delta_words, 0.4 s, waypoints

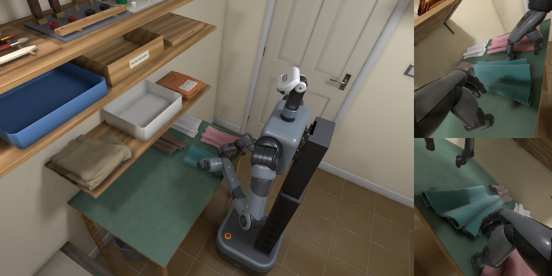R 218 1343 1160, -3 100 1, -98 -3 22, 60, tips 16 10 124, 27 89 124, 6 84 125, -16 81 122. L 80 1273 979, 0 100 1, 41 1 -91, 49, tips 17 -14 123, 27 -80 125, 6 -80 124, -16 -80 121. Base. Camera 1365, 5 71 70, 100 -7 0

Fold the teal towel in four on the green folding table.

R right 1 up 9 away 2 cw 1 open 1t500498500i499496501m500502499r499505499 L right 10 down 16 away 19 cw 14 open 1t500500500i500500500m500500500r500500500 B500500500
